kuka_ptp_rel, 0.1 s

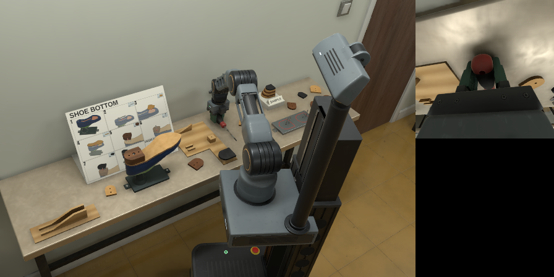R joints 83 62 71 0 48 -19, 128 -558 17, -1 1 -100, -89 -45 0, 32. Torso joints 529. Base. Camera 423 999 1293, -12 -74 -67, -99 10 7

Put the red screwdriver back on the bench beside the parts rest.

GRIP(47.6)
